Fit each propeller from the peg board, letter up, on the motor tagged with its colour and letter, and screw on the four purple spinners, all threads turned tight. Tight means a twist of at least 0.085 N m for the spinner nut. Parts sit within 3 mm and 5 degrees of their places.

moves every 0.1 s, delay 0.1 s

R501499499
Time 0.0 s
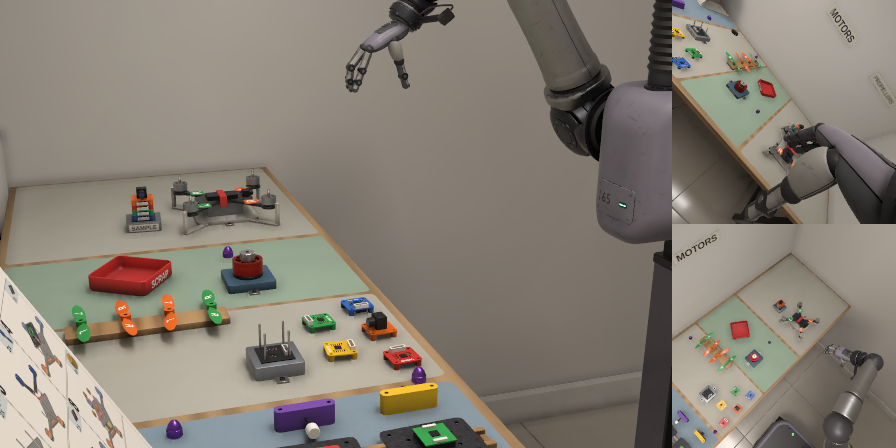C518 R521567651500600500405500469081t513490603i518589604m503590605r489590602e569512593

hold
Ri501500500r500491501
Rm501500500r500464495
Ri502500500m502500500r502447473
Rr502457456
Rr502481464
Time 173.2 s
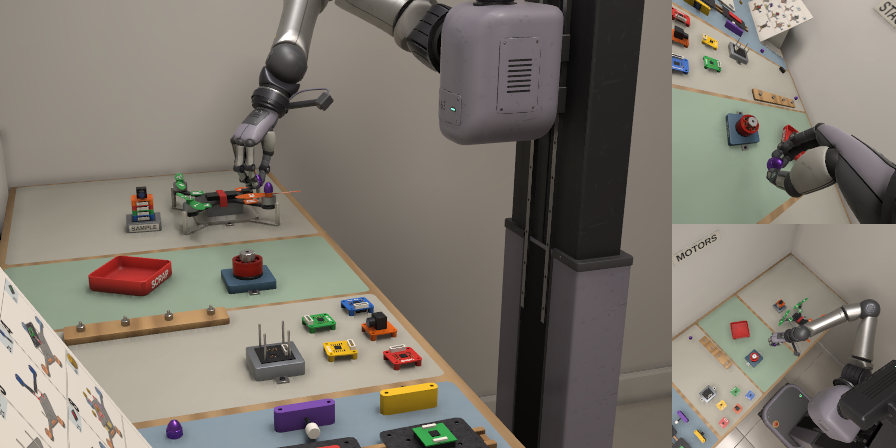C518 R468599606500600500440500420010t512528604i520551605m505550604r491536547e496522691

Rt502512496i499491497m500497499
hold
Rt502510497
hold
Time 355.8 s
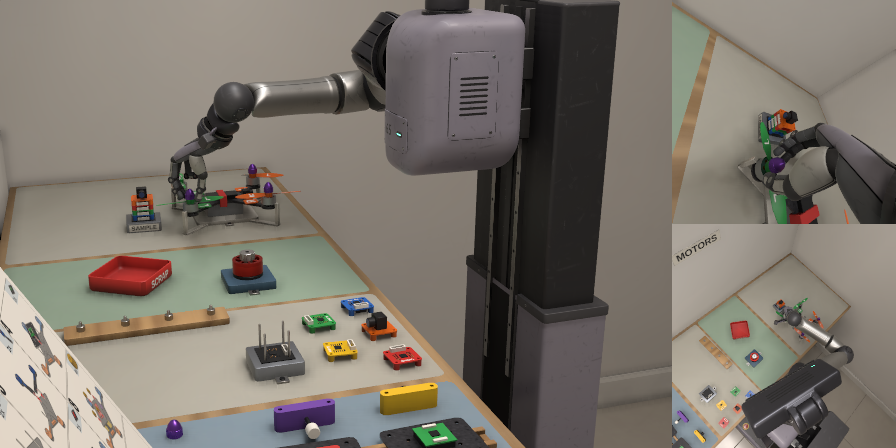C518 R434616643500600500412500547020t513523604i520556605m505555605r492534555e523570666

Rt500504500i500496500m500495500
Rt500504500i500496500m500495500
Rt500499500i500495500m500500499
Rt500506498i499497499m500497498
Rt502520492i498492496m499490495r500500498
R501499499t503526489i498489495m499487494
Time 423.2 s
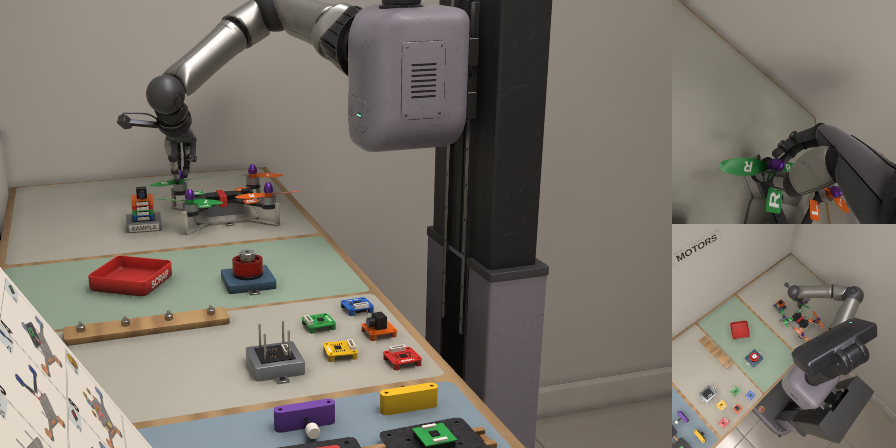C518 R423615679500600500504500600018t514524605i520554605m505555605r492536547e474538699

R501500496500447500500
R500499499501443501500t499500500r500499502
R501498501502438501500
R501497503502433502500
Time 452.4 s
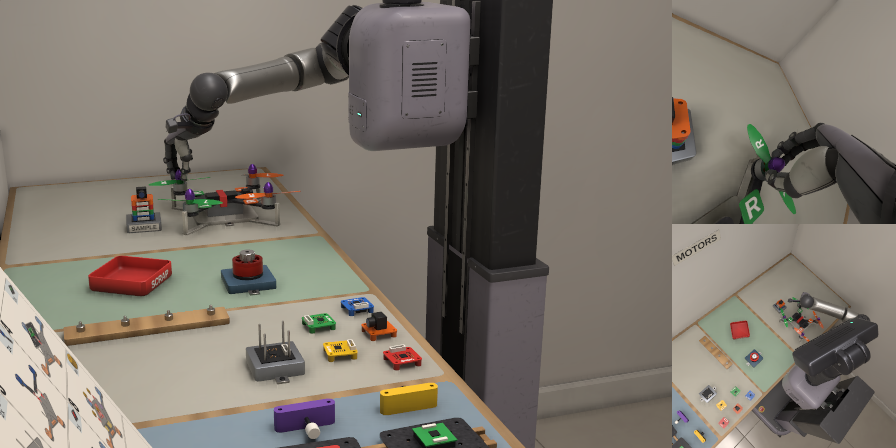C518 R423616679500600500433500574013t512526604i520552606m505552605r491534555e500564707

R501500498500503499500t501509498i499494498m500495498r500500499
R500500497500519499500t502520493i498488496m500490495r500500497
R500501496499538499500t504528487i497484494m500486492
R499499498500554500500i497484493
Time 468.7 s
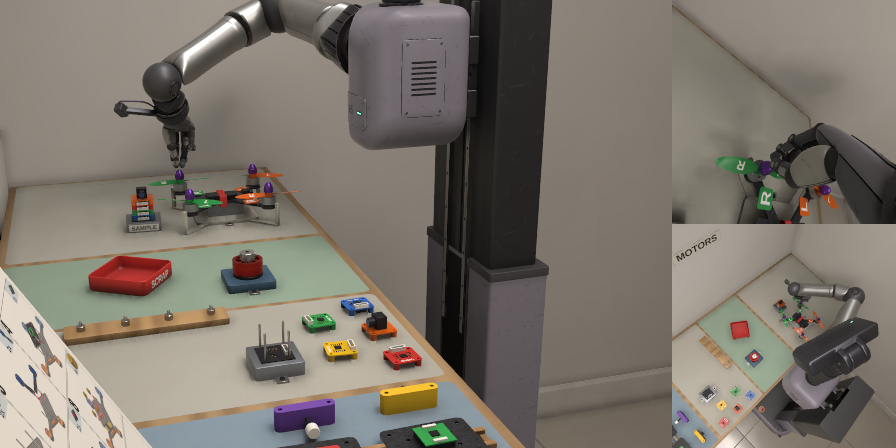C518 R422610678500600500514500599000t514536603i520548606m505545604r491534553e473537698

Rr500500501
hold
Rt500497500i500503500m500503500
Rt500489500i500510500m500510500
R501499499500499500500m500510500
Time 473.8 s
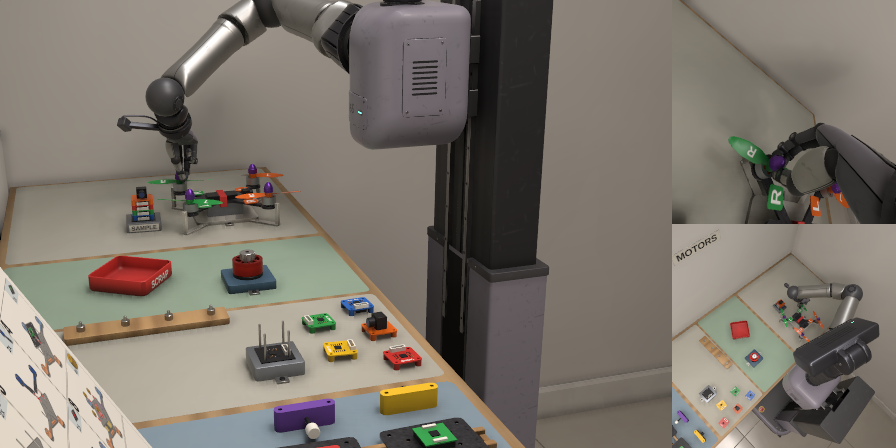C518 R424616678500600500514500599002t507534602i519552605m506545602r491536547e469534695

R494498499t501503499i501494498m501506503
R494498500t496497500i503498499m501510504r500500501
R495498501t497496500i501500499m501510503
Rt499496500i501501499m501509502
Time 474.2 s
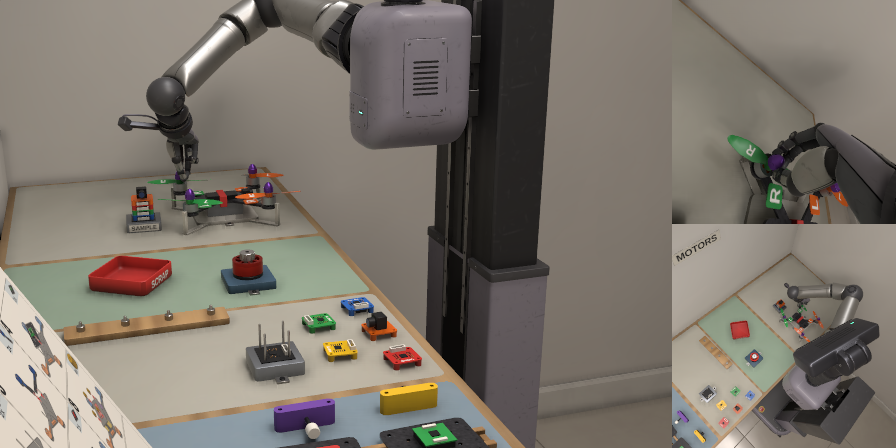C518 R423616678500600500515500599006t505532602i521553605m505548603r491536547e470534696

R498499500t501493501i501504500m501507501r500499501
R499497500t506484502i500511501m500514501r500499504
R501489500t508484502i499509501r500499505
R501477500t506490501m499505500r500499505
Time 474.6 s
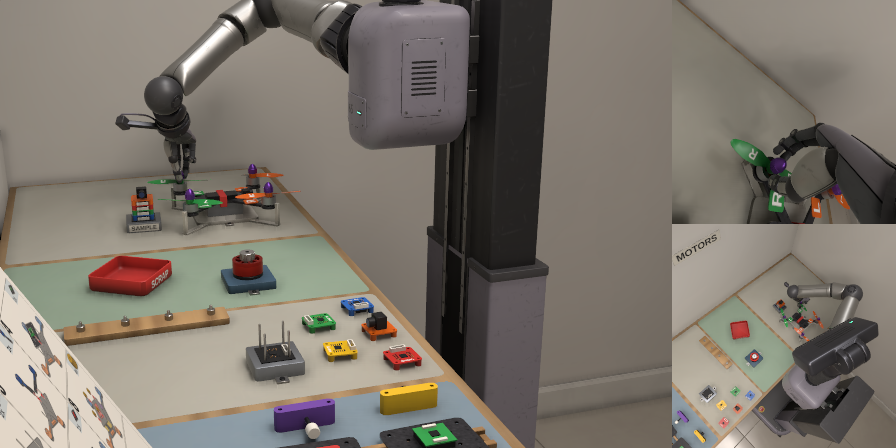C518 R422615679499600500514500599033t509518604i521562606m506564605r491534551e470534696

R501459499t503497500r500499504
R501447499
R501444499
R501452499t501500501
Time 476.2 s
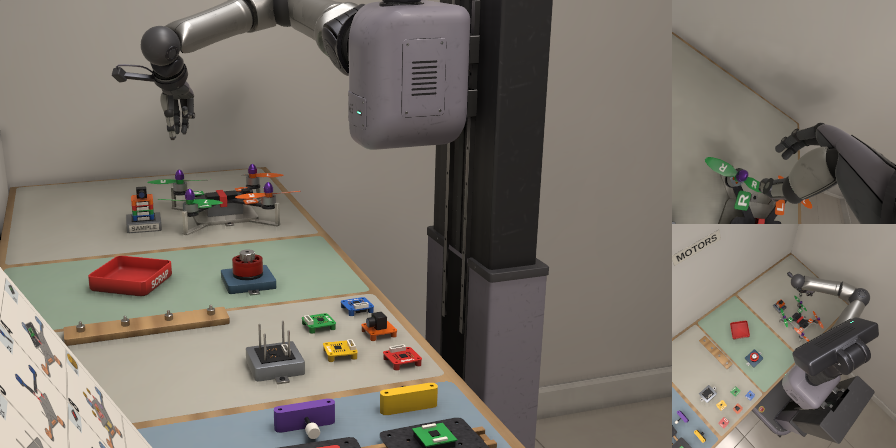C518 R423594679500600500514500599037t512515605i520564606m505564605r491533555e477534701

done
